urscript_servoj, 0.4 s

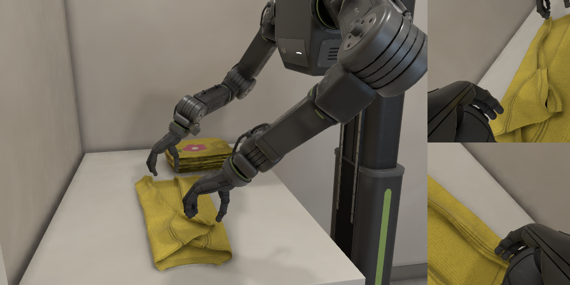R joints 20 39 -55 106 12 -62 53, 458 -148 53, -4 0 -100, 99 10 -4, 50, tips 13 8 105, 18 70 105, 3 71 105, -10 72 102, -22 70 93. L joints 57 70 -112 120 -16 -30 88, 383 224 83, 13 -8 -99, -87 46 -15, 42, tips 12 -13 104, 17 -67 106, 3 -68 105, -11 -68 102, -23 -70 92. Torso joints 830. Base. Camera 482 984 464, -15 -95 -28, -99 16 -2
servoj([0.3530, 0.6803, -0.9512, 1.8424, 0.2009, -1.0895, 0.9271]) # right
rq_move(97) # right
set_thumb([0.013, 0.008, 0.105]) # right
set_index([0.018, 0.070, 0.105]) # right
set_middle([0.003, 0.071, 0.105]) # right
set_ring([-0.010, 0.072, 0.102]) # right
set_little([-0.022, 0.070, 0.093]) # right
servoj([0.9932, 1.2286, -1.9482, 2.0974, -0.2765, -0.5279, 1.5411]) # left
rq_move(122) # left
set_thumb([0.012, -0.013, 0.104]) # left
set_index([0.017, -0.067, 0.106]) # left
set_middle([0.003, -0.068, 0.105]) # left
set_ring([-0.011, -0.068, 0.102]) # left
set_little([-0.023, -0.070, 0.092]) # left
set_torso([0.830])
set_base([0.000, 0.000, 0.0000])

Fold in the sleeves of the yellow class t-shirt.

servoj([0.2285, 0.6653, -0.9105, 1.8357, -0.1431, -0.9454, 1.0963]) # right
rq_move(133) # right
set_thumb([0.013, 0.019, 0.104]) # right
set_index([0.017, 0.063, 0.105]) # right
set_middle([0.003, 0.066, 0.105]) # right
set_ring([-0.010, 0.067, 0.102]) # right
set_little([-0.023, 0.069, 0.091]) # right
servoj([0.7623, 1.2141, -1.6637, 1.8764, -0.7133, -0.2050, 1.8205]) # left
set_thumb([0.013, -0.012, 0.104]) # left
set_index([0.017, -0.066, 0.105]) # left
set_middle([0.003, -0.066, 0.105]) # left
set_ring([-0.011, -0.066, 0.102]) # left
set_little([-0.023, -0.067, 0.092]) # left
